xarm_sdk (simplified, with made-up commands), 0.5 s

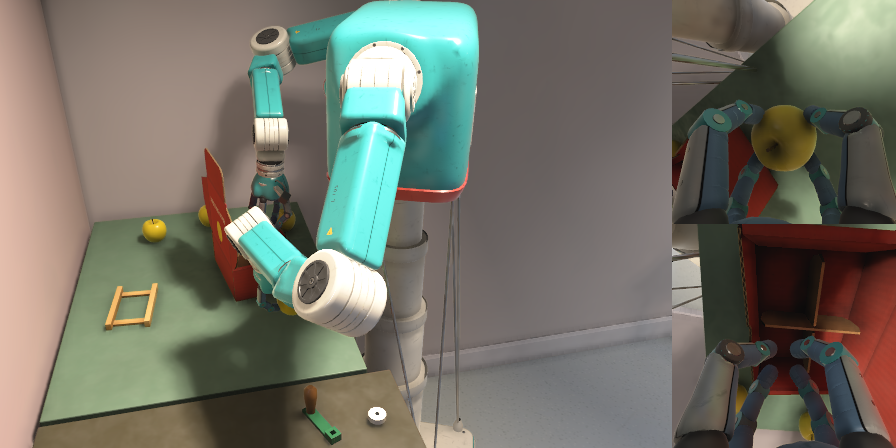R 294 9 118, 7 -1 -100, 99 -13 7, 22, tips 0 -18 123, 17 0 123, 0 17 123, -17 0 123. L 187 221 75, -17 -45 -88, -64 73 -25, 52, tips 0 32 123, 32 0 122, 0 -33 123, -33 0 123. Base. Camera -93 1146 733, 18 -87 -46, -98 -20 0
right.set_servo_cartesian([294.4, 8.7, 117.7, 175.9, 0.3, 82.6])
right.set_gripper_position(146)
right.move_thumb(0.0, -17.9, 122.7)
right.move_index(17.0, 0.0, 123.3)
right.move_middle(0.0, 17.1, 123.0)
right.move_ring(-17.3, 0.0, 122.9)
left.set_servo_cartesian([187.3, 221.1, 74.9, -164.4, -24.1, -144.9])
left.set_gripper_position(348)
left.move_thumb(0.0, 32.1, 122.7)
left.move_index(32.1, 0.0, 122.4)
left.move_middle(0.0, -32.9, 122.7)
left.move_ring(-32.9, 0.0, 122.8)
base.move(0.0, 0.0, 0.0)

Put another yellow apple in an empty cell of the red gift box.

right.set_servo_cartesian([262.9, -56.6, 115.0, 176.4, 9.0, 110.3])
right.set_gripper_position(460)
right.move_thumb(0.0, -40.9, 122.7)
right.move_index(41.0, 0.0, 123.3)
right.move_middle(0.0, 41.1, 123.0)
right.move_ring(-40.3, 0.0, 122.9)
left.set_servo_cartesian([216.4, 147.8, 115.9, -164.8, -10.5, -168.7])
left.set_gripper_position(249)
left.move_thumb(0.0, 15.4, 116.5)
left.move_index(9.7, 0.0, 113.8)
left.move_middle(0.0, -9.3, 113.5)
left.move_ring(-9.4, 0.0, 114.1)
